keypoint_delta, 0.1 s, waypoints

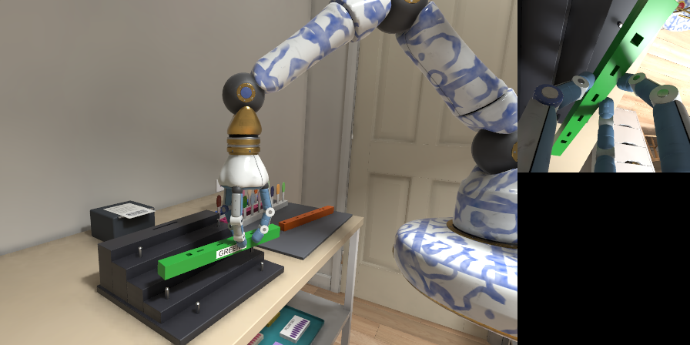R -22 216 547, 2 100 -4, 72 -4 -69, 26, tips 0 -19 151, 18 14 149, -17 14 149. Base. Camera 325, 0 18 98, 100 -3 0

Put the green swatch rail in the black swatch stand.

R497527483508500484492501512t500516493i495490497m504491497
